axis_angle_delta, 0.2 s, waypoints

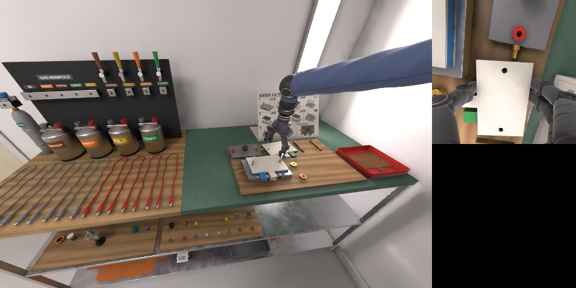R 872 -60 33, 0 1 -100, 82 57 1, 99, tips 0 -63 177, 15 59 178, -15 59 178. Base. Camera 139 27 540, 76 28 -59, 35 -94 0

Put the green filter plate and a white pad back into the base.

position: 0.0 0.0 -0.1; rotation: -0.46 0.89 -0.06 0.6; gripper: 8.3; thumb: 0.0 2.2 -0.1; index: 0.0 -1.9 -0.1; middle: 0.0 -2.0 -0.1
base: 0.0 0.0 0.0
